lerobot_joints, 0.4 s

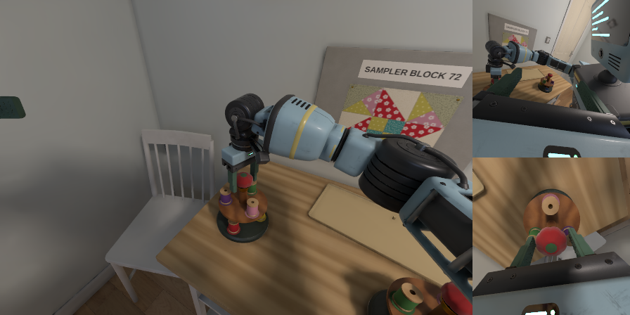R joints 114 19 -81 65 -96 97 -161, 621 -135 964, 0 0 -100, -45 89 -1, 65. L joints 80 45 -7 120 -49 70 -12, 374 163 1277, -5 -100 -7, -99 4 12, 110. Torso joints 413. Base. Camera 197 -19 1339, 81 -18 -55, -22 -98 0
{"right_j1.pos": 113.9, "right_j2.pos": 18.9, "right_j3.pos": -81.0, "right_j4.pos": 65.1, "right_j5.pos": -95.6, "right_j6.pos": 96.8, "right_j7.pos": -161.3, "right_grip.pos": 60, "left_j1.pos": 79.8, "left_j2.pos": 44.6, "left_j3.pos": -7.0, "left_j4.pos": 119.5, "left_j5.pos": -49.5, "left_j6.pos": 69.9, "left_j7.pos": -12.1, "left_grip.pos": 100, "t1.pos": 413.0, "forward.pos": 0.0, "left.pos": 0.0, "turn_left.pos": 0.0}

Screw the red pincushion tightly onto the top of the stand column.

{"right_j1.pos": 114.0, "right_j2.pos": 18.7, "right_j3.pos": -81.0, "right_j4.pos": 64.9, "right_j5.pos": -95.7, "right_j6.pos": 97.0, "right_j7.pos": -160.3, "right_grip.pos": 42, "left_j1.pos": 79.8, "left_j2.pos": 44.6, "left_j3.pos": -7.1, "left_j4.pos": 119.6, "left_j5.pos": -49.5, "left_j6.pos": 69.9, "left_j7.pos": -12.1, "left_grip.pos": 100, "t1.pos": 413.0, "forward.pos": 0.0, "left.pos": 0.2, "turn_left.pos": 0.0}
